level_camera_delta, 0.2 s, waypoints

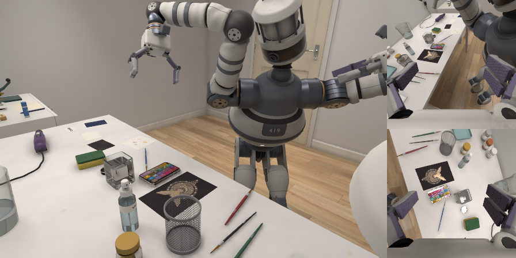R -114 127 721, 2 82 -57, -88 -26 -41, 120. L 385 116 651, -83 44 34, 43 14 89, 120. Camera 445, 0 37 93, 100 1 0

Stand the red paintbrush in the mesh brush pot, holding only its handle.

R500472503499500500500 L500471503499500500500
